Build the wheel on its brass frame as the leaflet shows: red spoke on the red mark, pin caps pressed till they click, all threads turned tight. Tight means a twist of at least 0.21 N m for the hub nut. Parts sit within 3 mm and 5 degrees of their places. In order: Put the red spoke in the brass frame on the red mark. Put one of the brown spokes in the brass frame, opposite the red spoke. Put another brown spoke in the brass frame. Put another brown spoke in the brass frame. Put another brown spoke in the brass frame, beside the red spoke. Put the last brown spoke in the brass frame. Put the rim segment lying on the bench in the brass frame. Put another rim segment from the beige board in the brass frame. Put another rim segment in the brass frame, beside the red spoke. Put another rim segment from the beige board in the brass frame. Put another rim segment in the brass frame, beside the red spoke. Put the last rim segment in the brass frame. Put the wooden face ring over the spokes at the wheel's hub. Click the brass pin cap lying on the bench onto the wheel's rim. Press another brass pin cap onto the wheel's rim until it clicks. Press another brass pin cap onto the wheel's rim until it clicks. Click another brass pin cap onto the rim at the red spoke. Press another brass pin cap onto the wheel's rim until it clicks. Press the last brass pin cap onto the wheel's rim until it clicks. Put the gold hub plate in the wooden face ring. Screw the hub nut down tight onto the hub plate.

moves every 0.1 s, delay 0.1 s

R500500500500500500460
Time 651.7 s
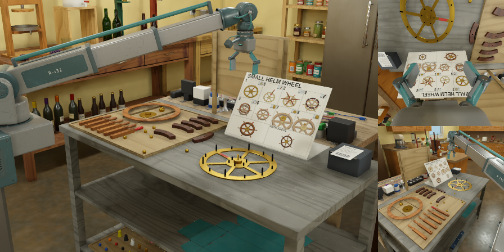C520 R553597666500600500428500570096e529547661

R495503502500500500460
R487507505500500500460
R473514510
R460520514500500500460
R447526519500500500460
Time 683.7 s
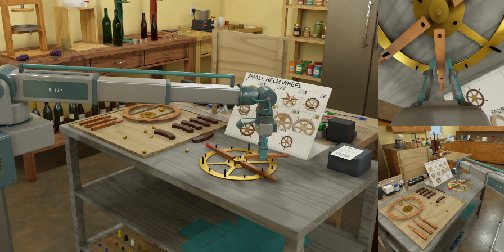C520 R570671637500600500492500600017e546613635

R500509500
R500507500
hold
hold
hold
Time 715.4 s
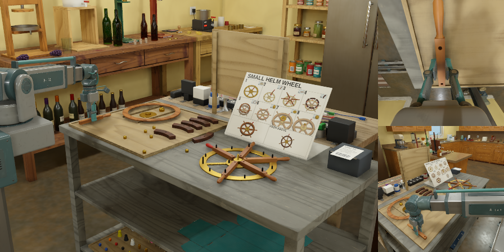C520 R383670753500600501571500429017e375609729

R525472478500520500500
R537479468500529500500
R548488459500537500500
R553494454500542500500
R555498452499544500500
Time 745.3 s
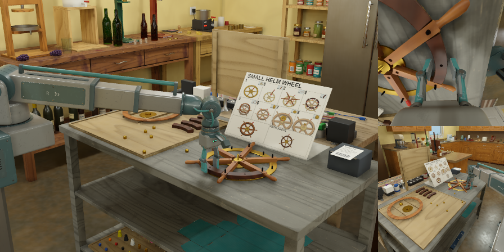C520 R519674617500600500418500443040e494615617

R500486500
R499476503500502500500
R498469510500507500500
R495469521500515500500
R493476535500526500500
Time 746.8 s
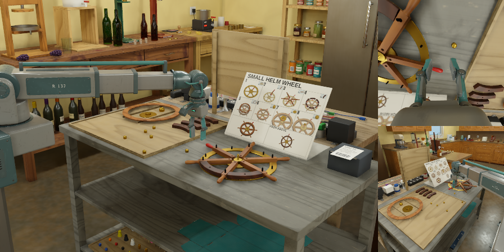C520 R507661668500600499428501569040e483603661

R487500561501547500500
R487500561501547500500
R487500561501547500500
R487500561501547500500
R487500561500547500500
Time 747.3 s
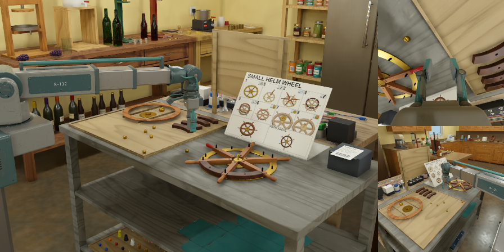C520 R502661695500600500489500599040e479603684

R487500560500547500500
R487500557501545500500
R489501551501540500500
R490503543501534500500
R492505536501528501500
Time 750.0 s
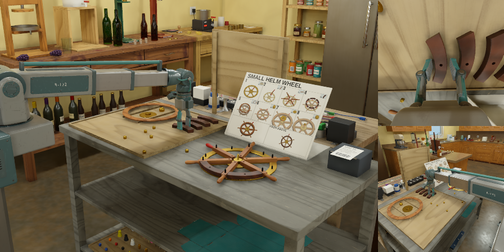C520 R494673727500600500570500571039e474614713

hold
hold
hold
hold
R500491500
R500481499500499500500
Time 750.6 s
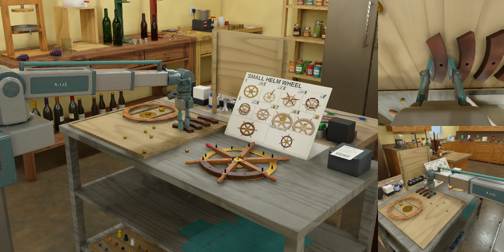C520 R494673727500600500570500571028e474614713

R502471493500495500500
R504467485500489500500
R509471470500479500500
R512479457500470500500
R515488446500463500500
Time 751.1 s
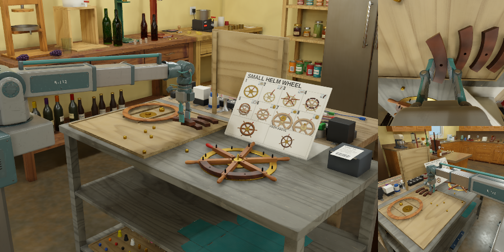C520 R496661721500600500558500582028e476603705

R516495440500458500500
R517498438499456500500
R517500437499455500500
R517500437499455500500
R517500437500455500500
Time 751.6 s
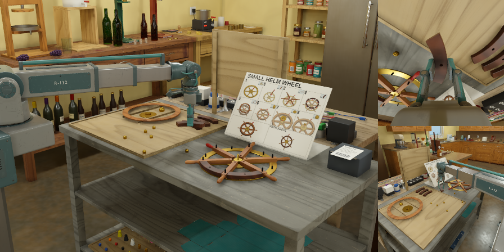C520 R503659695500600500499500600028e481602682

R517500437500455500500
R517500438500456500500
R517500440499457500500
R516501444499460499500
R514502452499465499500
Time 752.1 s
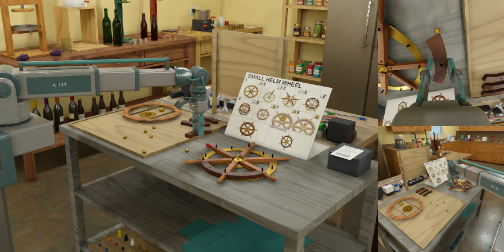C520 R511659669500600500438499578028e488602659

R511504460500471500500
R509507467500476500500
R508510471500480500500
R506516479499485500500
R503520487499491500500
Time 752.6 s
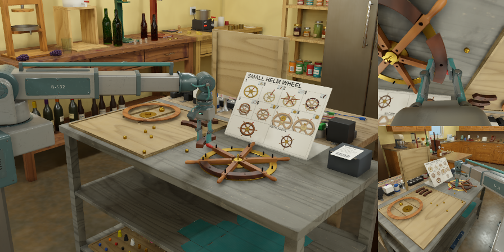C520 R516662653500600501412500548028e491605647

R501519495
R500513498
R500507499
hold
hold
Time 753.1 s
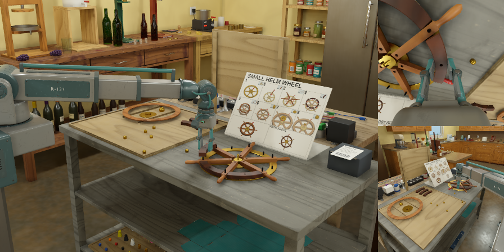C520 R516668650500600500410500543028e492609646

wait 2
R501502501
R501503501
R501505500
R500506500
R500507499
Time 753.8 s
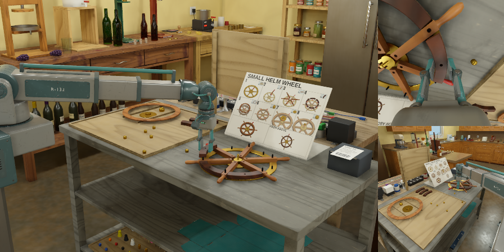C520 R516670650500600500410500543028e492611646

R501507499
R501507499
R501507500
R500507500
R500507500
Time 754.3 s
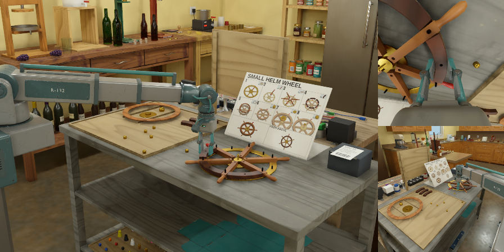C520 R517673650500600500410500543028e492614646

hold
hold
R500501500
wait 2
R500501500500499500512
hold
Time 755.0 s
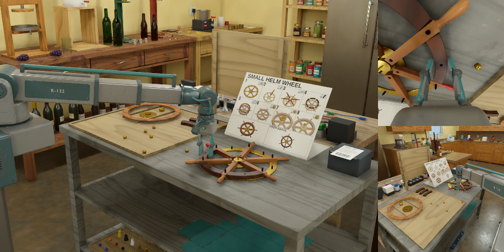C520 R517674650500600500410500543028e492614646

hold
hold
hold
hold
R500496500
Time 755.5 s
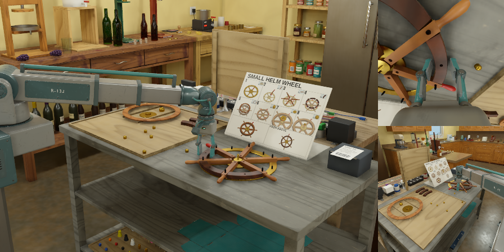C520 R517674650500600500410500543040e492615646

R500488500
R500478503
R499470509500497500500
R497469521500492500500
R495475539500484500500
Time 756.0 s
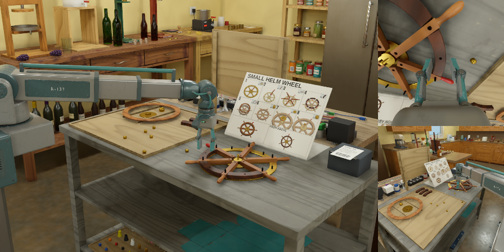C520 R516665653500600500408500540040e492607648

R492484557500477500500
R491492570500471500500
R490497577500469500500
R489499580500468500500
R489500581500467500500
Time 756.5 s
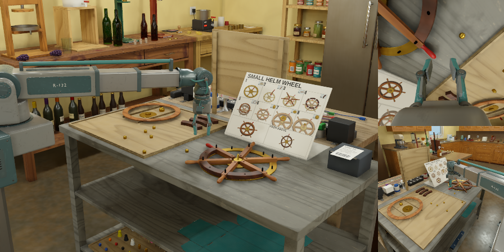C520 R512661682500600500400500500040e489603673

R489500581501467500500
R489500580501467500500
R489500579501468500500
R489500574500470500500
R491501565500474500500
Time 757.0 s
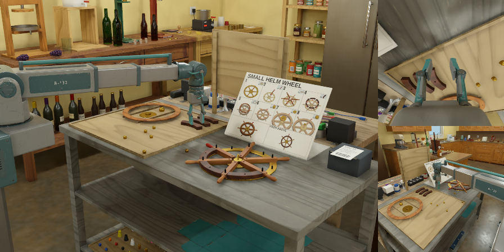C520 R507661716500600500412500453040e485603703

R492503554500478501500
R494505545501482501500
R495509537501485500500
R496513528501488500500
R497516519500492500500
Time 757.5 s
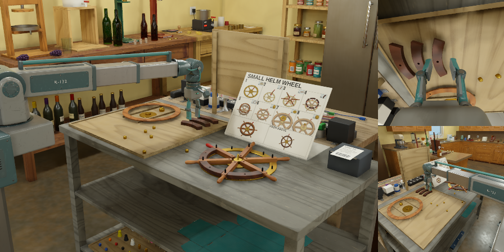C520 R505663734500600500426500432040e484605718

R499514510
R500510504
R500505501
R500503500
hold
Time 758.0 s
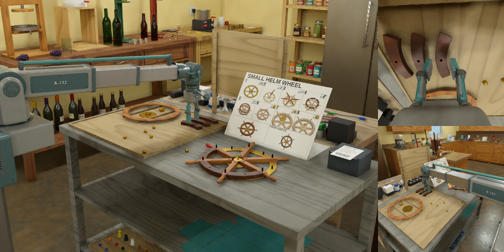C520 R504668738500600500430500429040e484609723

hold
hold
R499504500
R499509500
R500512500
R500512500
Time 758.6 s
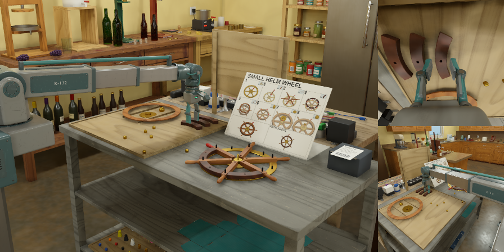C520 R504669738500600500430500429040e484611723

R500509500
R500506500
hold
hold
R500501500500500500477
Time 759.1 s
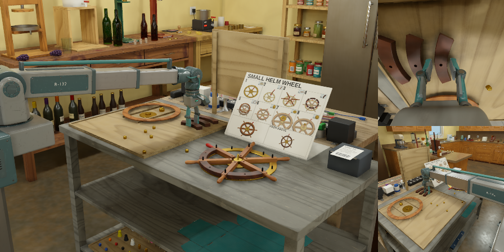C520 R504673738500600500430500429040e484614723

hold
R500500500
hold
hold
hold
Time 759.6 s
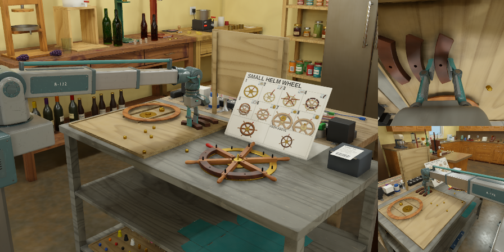C520 R504673738500600500430500429028e484614723

hold
hold
R500491500
R501481499
R504472494500502500500
R509468485500504500500
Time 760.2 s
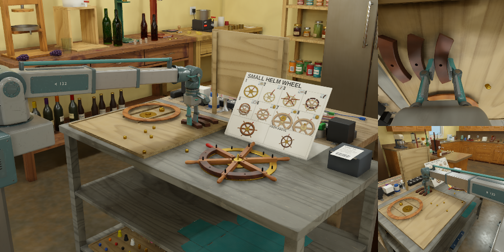C520 R504671738500600500430500429028e484612723

R518471470500509500500
R528478455500513500500
R536487442500517500500
R540494435500519500500
R541499433500521500500
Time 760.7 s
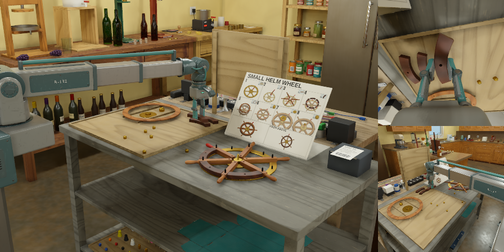C520 R514659721500600500419500442028e495602706

R542500432500521500500
R542500432500521500500
R542500431499521500500
R542500431499521500500
R542500431499521499500
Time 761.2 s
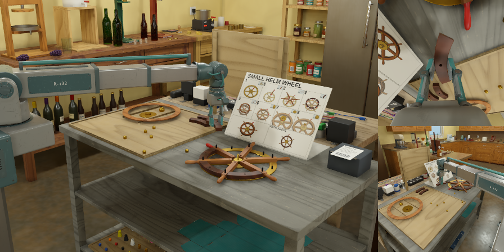C520 R533659692499600500405500470028e512602680

R542500431500520499500
R542500432500520499500
R542500432500521500500
R542500432499521500500
R542500431499521500500
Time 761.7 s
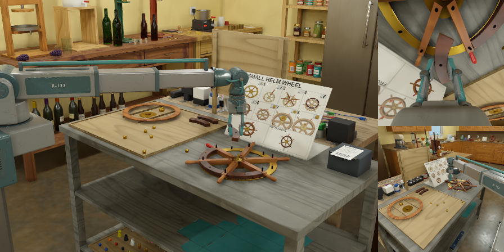C520 R551659663500600501400500500028e529602655

R542500432499520500500
R540500435500519500500
R537500440500518500500
R531501449500516500500
R526503458500513500500
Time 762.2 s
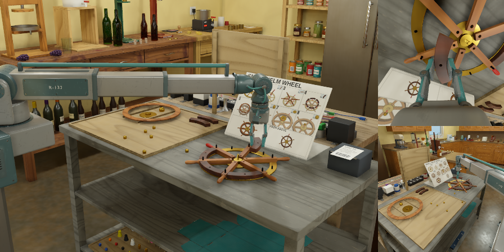C520 R569659635500600501404499529028e545602631

R521507465499510499500
R518511470499509499500
R513517479
R508521488500504500500
R503519494
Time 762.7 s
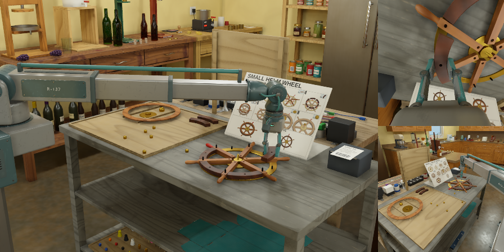C520 R577664622500600500409500542028e552607621

R501513498
hold
R500503500
hold
hold
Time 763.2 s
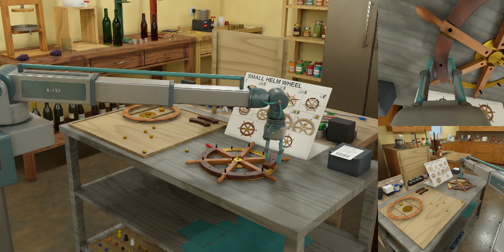C520 R578668621500600500410500543028e553610620

hold
R500501501
R499502501
R499504501
R500506500
R500507500
R499507501
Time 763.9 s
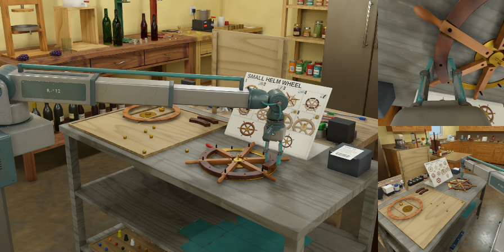C520 R578670621500600500410500543028e552611621

R499506501
R499506501
R500507500
R500507500
R500506500
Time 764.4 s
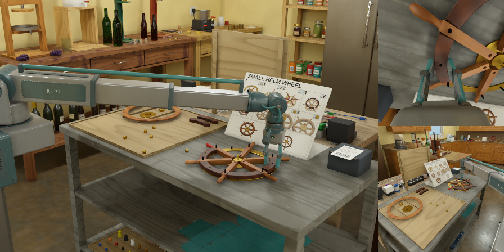C520 R577673621500600500410500543028e552614621

hold
R500502500
hold
hold
R500501500500501500512
hold
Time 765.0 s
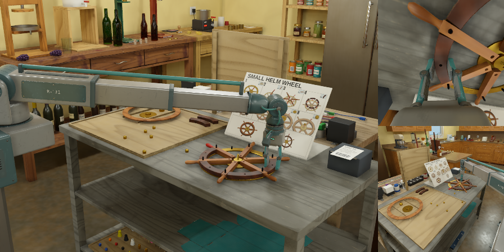C520 R577674621500600500410500543028e552615621

hold
hold
R500497500
R500489500
R499480501
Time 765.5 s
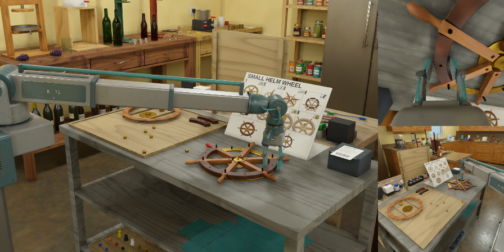C520 R577674621500600500410500544040e552615621

R496471506500502500500
R490468516500507500500
R481474532500514500500
R472482546500521500500
R465490558500526500500
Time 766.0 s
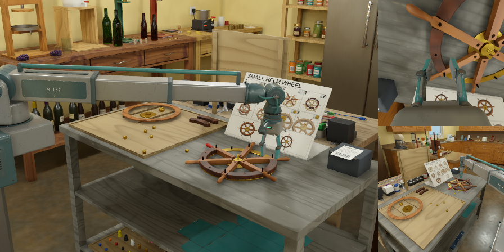C520 R573663628500600500415500553040e547604629

R461496565500529500500
R459499568500530500500
R459500569500530500500
R459500569501531500500
R459500569501531500500
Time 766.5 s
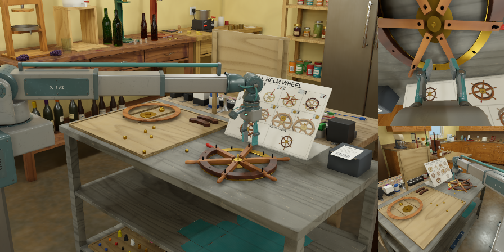C520 R558661653501600499441501581040e533603649

R461500570501531501500
R462500571500531501500
R464500572500531501500
R466500573500531500500
R468500573501531500500
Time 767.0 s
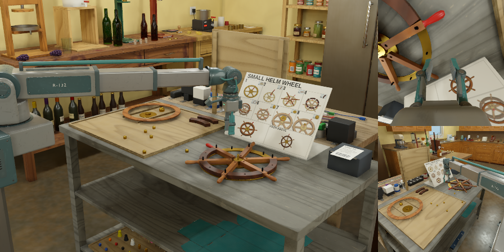C520 R541661683500600499484501599040e517603676

R469500574501531500500
R470500574501531500500
R471500575500531500500
R472500573500531500500
R473501570500529500500
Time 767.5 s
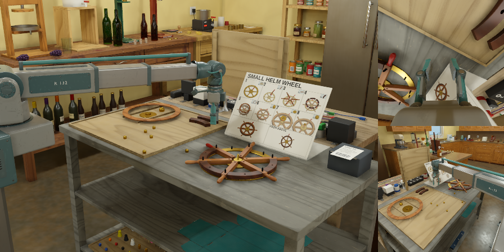C520 R527661715500600500529500596040e505603703

R476502560501525500500
R480503551501521500500
R484505541501518500500
R487507535501514500500
R490512527500511500500
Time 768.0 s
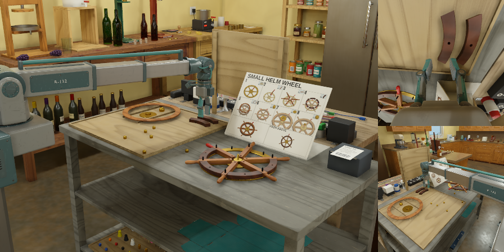C520 R517662740500600500562500579040e496604726

R493515519500508500500
R496514510
R498510504
R500506501
hold
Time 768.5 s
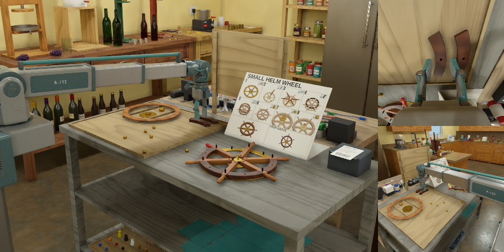C520 R514667748500600500570500571040e494609733

R500502500
hold
hold
hold
R500505500
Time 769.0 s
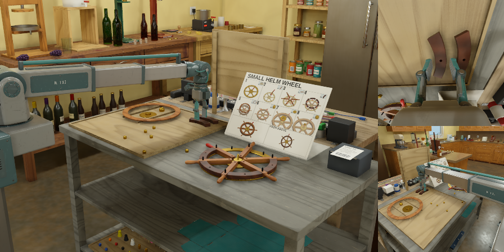C520 R514668748500600500570500571040e494610733

R500509499
R500512499
R500512499
R500509500
R500506500
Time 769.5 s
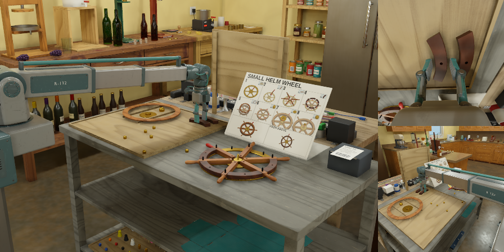C520 R514672748500600500570500571040e494613733

hold
hold
R500500500500500500477
hold
hold
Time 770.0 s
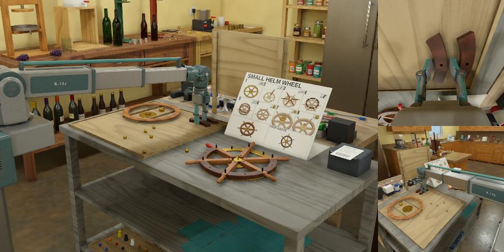C520 R514673748500600500570500571040e494614733

hold
hold
hold
hold
hold
R500491500
